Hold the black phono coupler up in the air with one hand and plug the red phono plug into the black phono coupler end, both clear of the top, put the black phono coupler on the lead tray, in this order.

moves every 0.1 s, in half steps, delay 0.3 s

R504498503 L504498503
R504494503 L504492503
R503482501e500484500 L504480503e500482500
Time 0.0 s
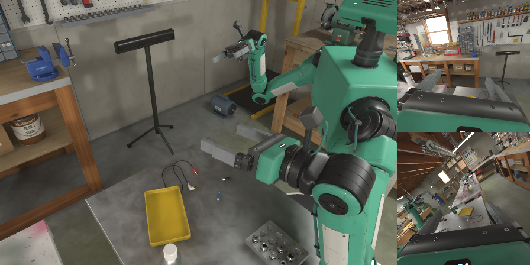C539 R526611505433507426435543562110e588691578 L513587353423506563562528573110e585671323

R501466502e502468499 L503464501e498466501
R504452503e497456499 L503450501e499454498
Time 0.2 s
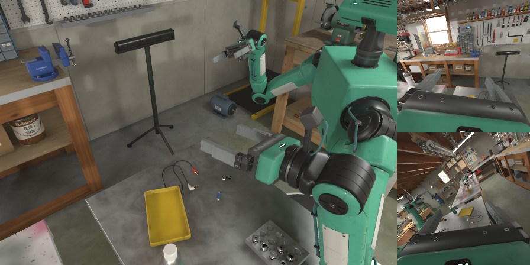C539 R527611505433507426435543562110e588691579 L513587353423506563562528573110e585671323

R504448503e491452500 L504446503e498450496
R503450501e494454501 L504450503e498454496
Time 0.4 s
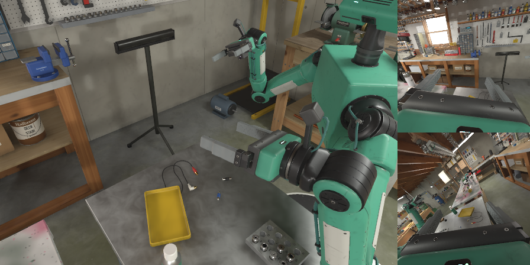C539 R526608505433507426435543562110e587690579 L513584353423506563562528573110e584669323

R503456501e500458500 L504456503e500458500
R504458503e504462498 L504458503e501460502
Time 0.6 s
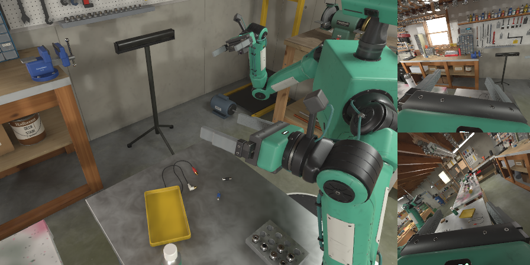C539 R527603505433507426435543562110e587685579 L513578353423506563562528573110e584664323

R504458503e504462498 L504458503e499460503
R504466503e508466498 L503466501e500468504
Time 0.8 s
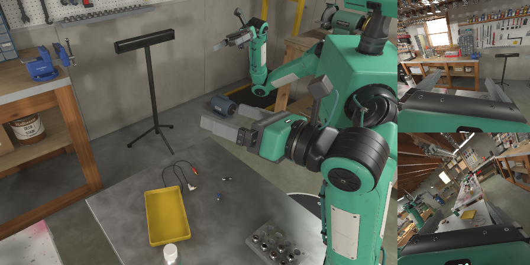C539 R526598505433507426435543562110e586679579 L513573353423506563562528573110e584659322

R501480502e511480499 L503480501e501480506
hold
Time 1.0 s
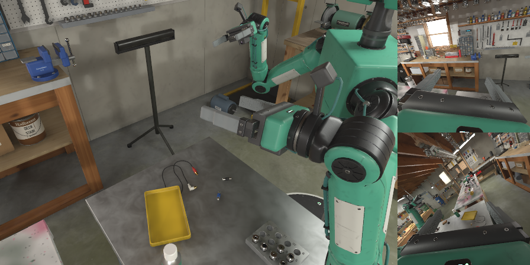C539 R527593505433507426435543562110e586675579 L513569353423506563562528573110e584655322

L502496504
hold
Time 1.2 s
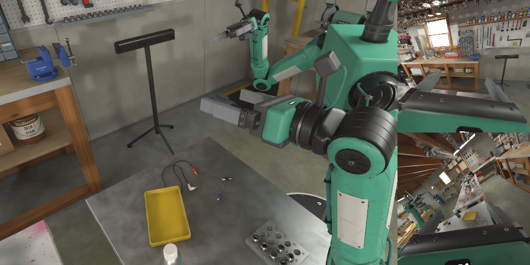C539 R527590505433507426435543562110e587671579 L513566353423506563562528573110e584651323

hold
hold
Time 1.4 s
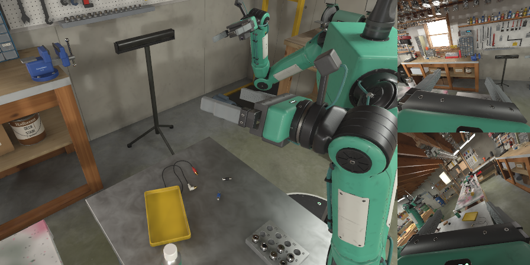C539 R526590505433507426435543562110e588670579 L513566353423506563562528573110e585650323

hold
R504498503 L500500509499500498500
L494506516500500496500
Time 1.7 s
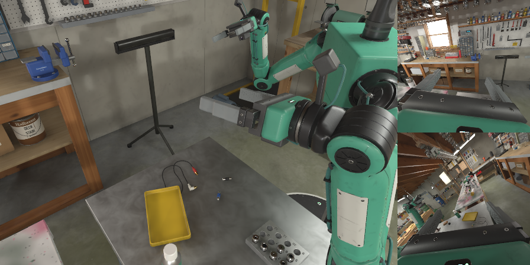C539 R526590505433507426435543562110e588670579 L513565353423506563562528573110e585650323

L489510525500500491500e491498504
L485516534500500487500e486496504
L480522542500500482500e485496505
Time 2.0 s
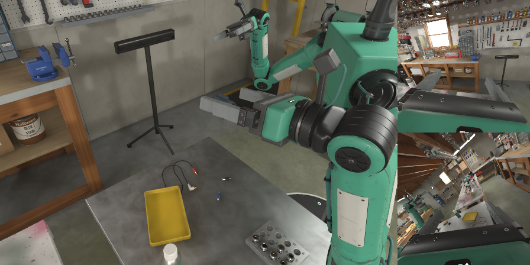C539 R526590505433507426435543562110e588670579 L513566353423507563562528573110e585650323

L475530551500500480500e486494504
L475534560499500478500e485492505
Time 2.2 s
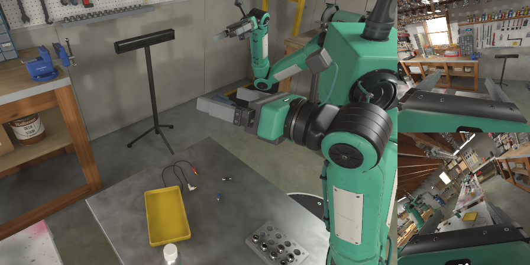C539 R526590505433507426435543563110e588670579 L511567356423509563563525573110e584650323

L476540566499498474500e482490504
L474546572498496472500e478490506
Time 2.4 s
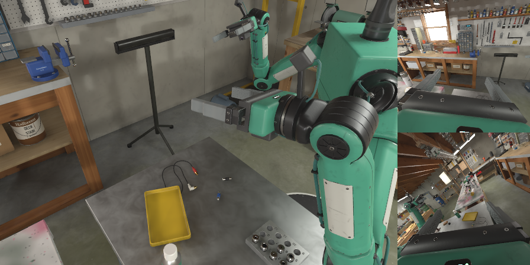C539 R526590505433507426435543563110e588670579 L510569359423513563564522573110e582649324

L476552575497496470500e477488507
L478558581497494470500e476488509
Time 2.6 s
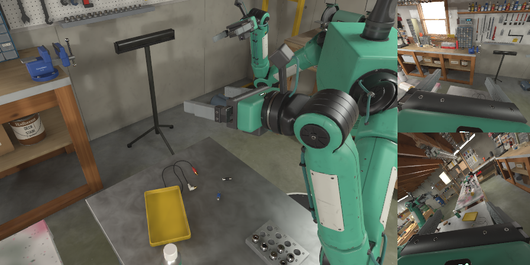C539 R526590505433507426435543563110e588670579 L506572365425519563566517573110e581648324

L482564584496492469500
L486568584495490469500
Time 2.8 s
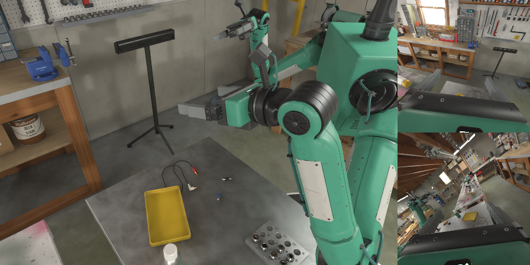C539 R526590505433507426435543563110e588670579 L502579374427529562566509574110e579647325

L492572583495486469500e475482507
L499576582493484470500e473482508
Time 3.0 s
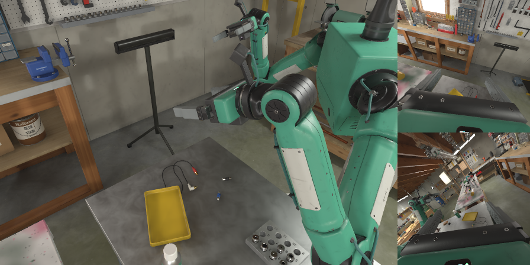C539 R526590505433507426435543563110e588670579 L500585383429538560565502576110e576646326

L503580578492484473500e474482510
L510582573491482476500e476480509
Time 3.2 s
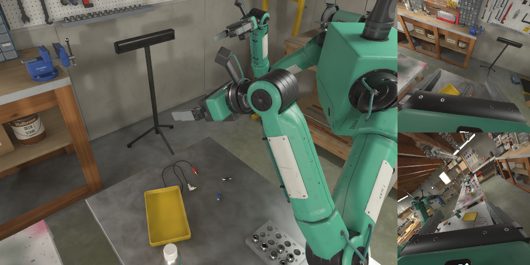C539 R526590505433507426435543563110e588670579 L497593392432547556562496578110e573644327

L515582566489480476500e474480510
L519582560490478478500e471478514
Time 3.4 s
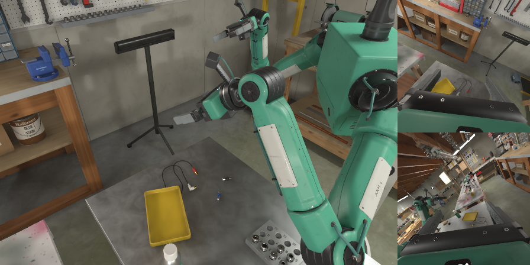C539 R526590505433507426435543563110e588670579 L497602401435556551557492582110e571642327

L523584553490478483500e475478512
L528582546491478486500e478478510
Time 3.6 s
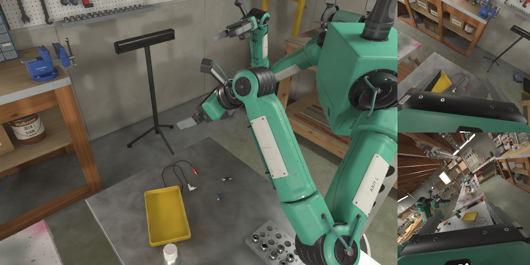C539 R526590505433507426435543563110e588670579 L497611409437564544550489586110e568640328

L533578538490476489500e479480507
L535576528491476491500e480478509
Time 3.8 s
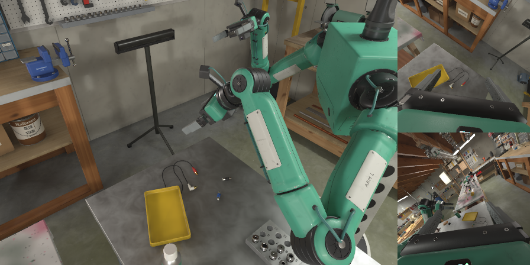C539 R526590505433507426435543563110e588670579 L499620415440571536541489590110e565638329

L537572522492478493500e482478508
L538568515491478495500e481478507
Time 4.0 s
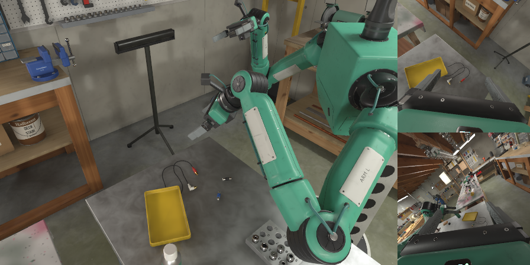C539 R526590505433507426435543562110e588670579 L501629421441575529533490594110e563635330

L539564508492480497500e484480508
L538558502495482498500e488478503
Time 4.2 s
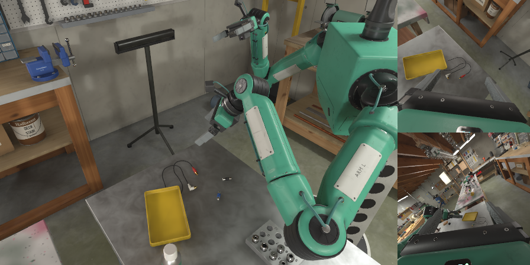C539 R526590505433507426435543562110e588670579 L505638424441578520524493597110e561633331

L537552498496482500500e488478503
L535548495496482502500e487480506
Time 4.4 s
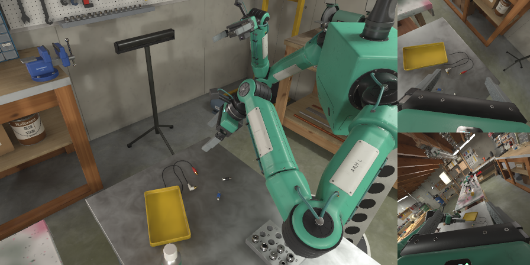C539 R526590505433507426435543562110e588670579 L509646425441580513515496599110e559630332

L534542493497484504500e489482505
L531536490497486504500e491484504
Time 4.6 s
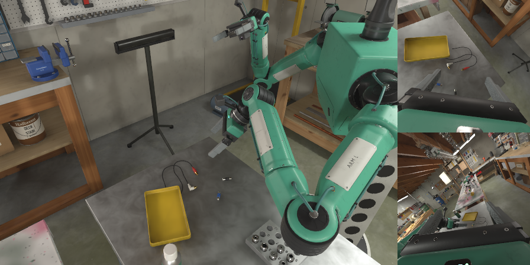C539 R526590505433507426435543562110e588670579 L512653426440580507508498600110e558628332

L528532489499488503500e493484503
L527528487499488503500e494486501
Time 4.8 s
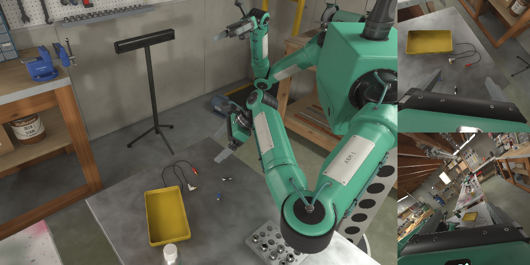C539 R526590505433507426435543562110e588670579 L516658425439580501501499600110e556626333

L523522487499490503500e495488503
L520518491499492503500e495490503
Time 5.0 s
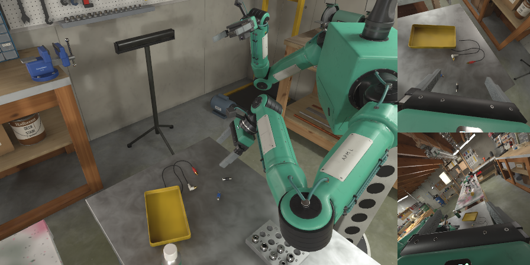C539 R526590505433507426435543562110e588670579 L519662424438579497496500600110e556624333

L516512492499494503500e496492500
L513508494e498494501
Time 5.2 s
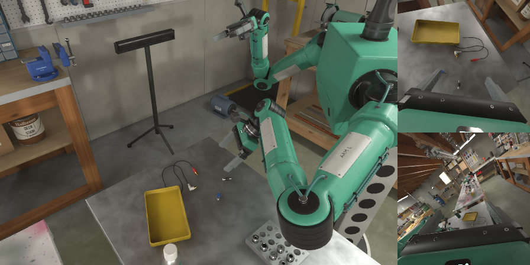C539 R526590505433507426435543562110e588670579 L522666423437578494491500600110e555623333

L509506496500498500500e498494501
L505502497500498500500
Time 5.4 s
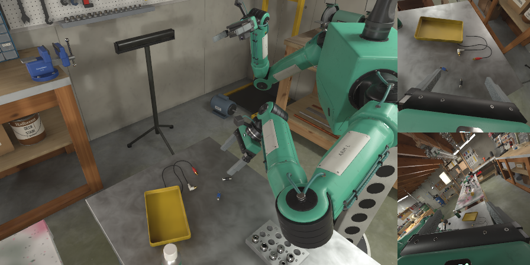C539 R526590505433507426435543562110e588670579 L524668422437577492488500599110e554622333

hold
hold
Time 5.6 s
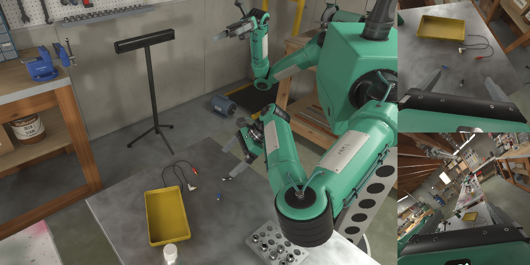C539 R526590505433507426435543562110e588670579 L525669421436577491487500599110e554621333

hold
hold
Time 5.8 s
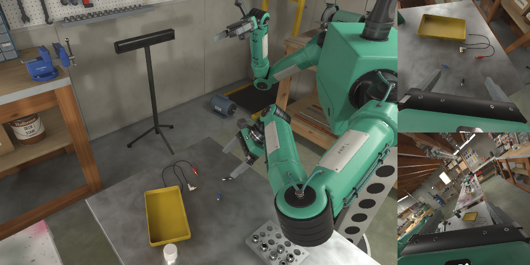C539 R526590505433507426435543562110e588670579 L525670421436577491486500599110e554620334

hold
L504496500
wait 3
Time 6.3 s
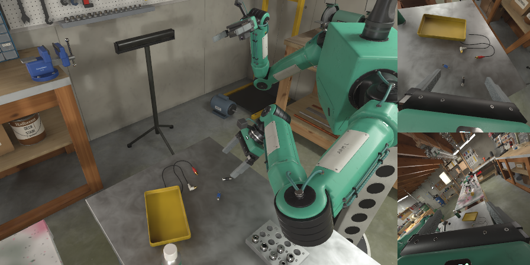C539 R526590505433507426435543562110e588670579 L525670421436577491486500599110e554620334

R498514486504492503492 L503522501500500500460
R492532468509484505484 L503546501500500500460
R482548453514478507500 L502550499500500500460
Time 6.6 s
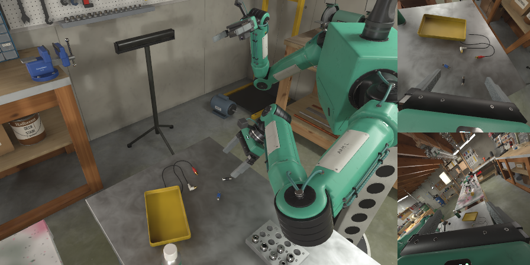C539 R526590505433507426435543562110e588670579 L526669421436577491486500599110e554620334

R480558443519472507493 L502542499500500500460
R478564439519470507500 L502526499500500500477
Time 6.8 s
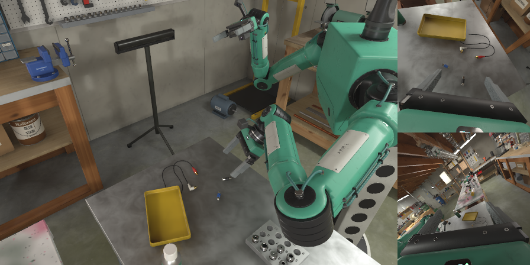C539 R526591504435507424433542561102e588670578 L526671421437577491486500599096e554621334

R478564439519470509492 L502510499
R480566439519470509500e482506471
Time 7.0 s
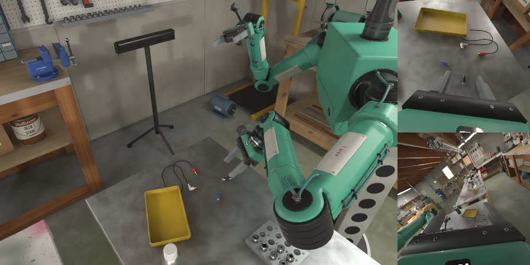C539 R524596499441510420428537558094e588672577 L526677421437577491486500599055e555625334

R481566440519470509492e478504466
R479566441519470507500 L503498501
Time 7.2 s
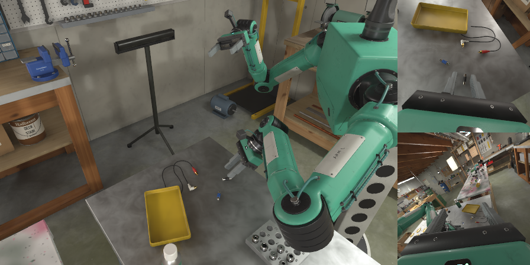C539 R521603492450514415420532552087e588673575 L526680421437577491486500599032e555626334

R477566442519470507492
R478566444519470509500
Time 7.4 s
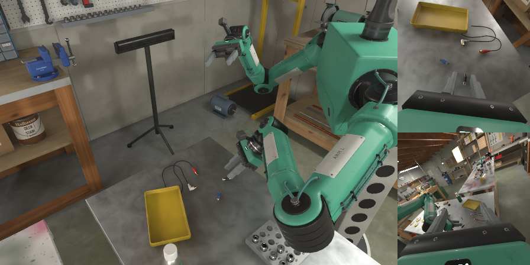C539 R518611485459519411414525544079e586673572 L526681420437577491486500599032e555627334

R480564443519468509492
R478564444519470509500
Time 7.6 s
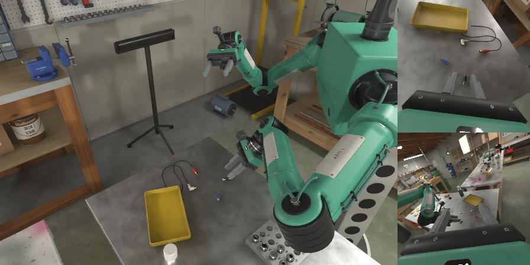C539 R516618479469525408409520536071e583673569 L526681420437577491486500599032e555627334

R478566444519470509492
R479566446519470507500e459482451
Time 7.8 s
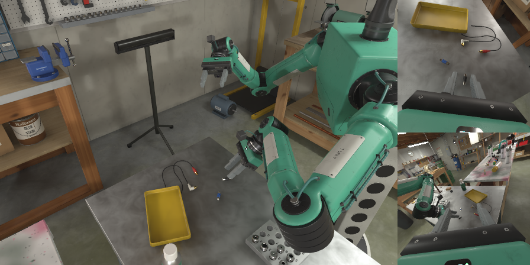C539 R513625472479531407405515526063e580672566 L526681421437577491486500599032e555627334

R477566447519470509493e458478447
R479566446519470509500e458474447
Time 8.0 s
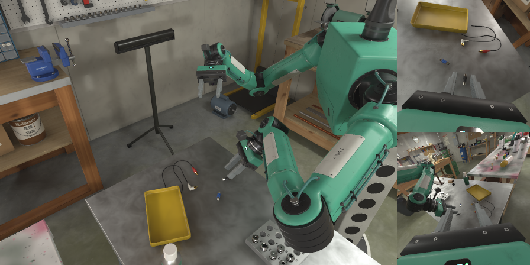C539 R510632466489537408402510516055e575670562 L526681421437577491486500599032e555627334

R477564447519470509492e457470445
R478566448519470509500e457466441
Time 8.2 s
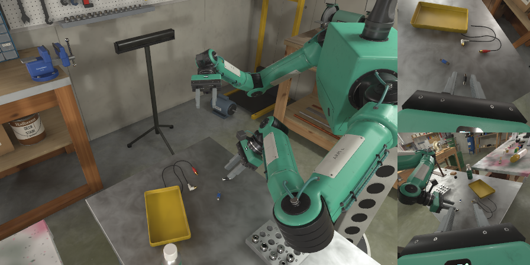C539 R508640460499543410400507504047e571668557 L526681421437577491486500599032e555627334

R478566448519472509500e459462435
R476564449519472509500e461458430
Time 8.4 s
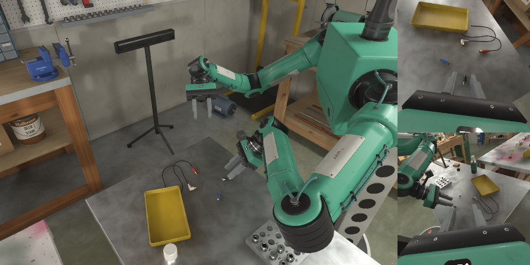C539 R505647454508550414400503493040e566666551 L526681420437577491486500599032e555627334

R477564451519472509500e463458425
R483570459517476508500
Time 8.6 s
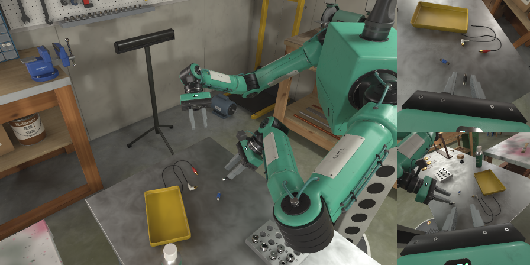C539 R502655448516556419402501481032e562662545 L526681420437577491486500599032e555627334

R492570468511484506500
R498560481506492504500
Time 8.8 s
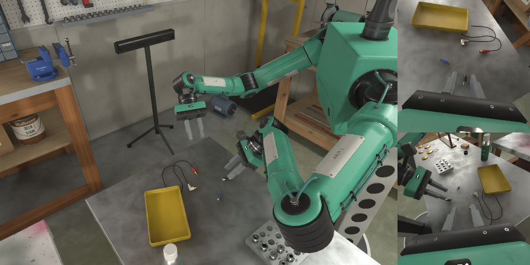C539 R499662442523562425404500471032e558658537 L526681420437577491486500599032e555626334

R503546492
R505526497
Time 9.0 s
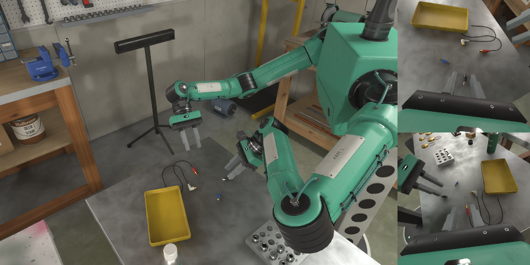C539 R497670437529568432408500461032e555654530 L526681420437577491486500599032e555627334

R504508498
hold
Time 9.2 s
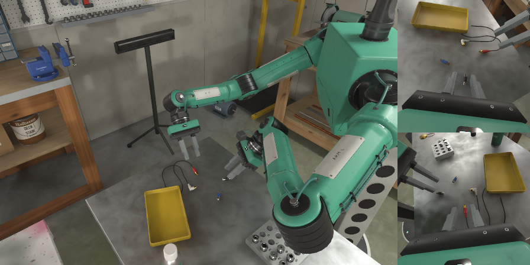C539 R496677434530570435409500458032e554654526 L526681420437577491486500599032e555627334

hold
hold
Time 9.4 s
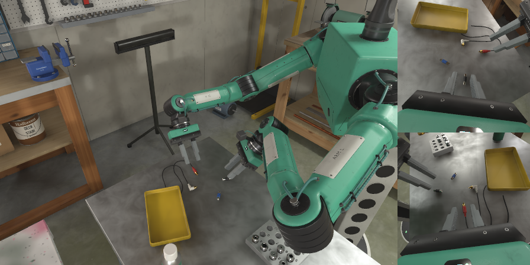C539 R496681434530570435409500458032e555655525 L526681420437577491486500599032e555627334

hold
hold
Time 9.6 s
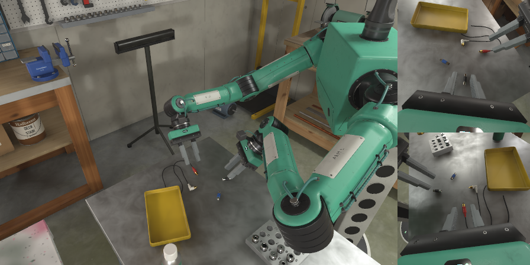C539 R496681434530570435409500458032e555655525 L526681420437577491486500599032e555627334

R504496505 L502498504
hold
R504496505
hold
